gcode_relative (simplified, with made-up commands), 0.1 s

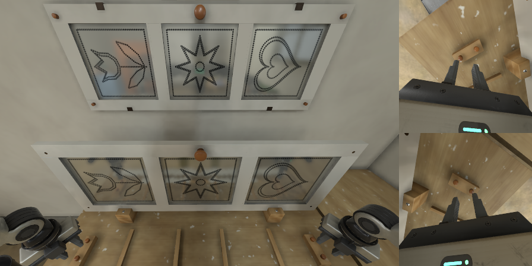R 315 -437 815, 9 0 -100, -74 -67 -6, 32. L 307 430 812, 9 0 -100, 74 -67 6, 32. Base. Head 0 32. Camera 130 0 1380, 85 0 -52, 0 -100 0

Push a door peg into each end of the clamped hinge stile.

T1 G91 G1 X-2.9 Y-2.1 Z-3.6 A0.3 B1.3 C0.8 S31.7
T2 G91 G1 X-2.9 Y1.6 Z-2.4 A-0.3 B1.3 C-0.5 S31.7
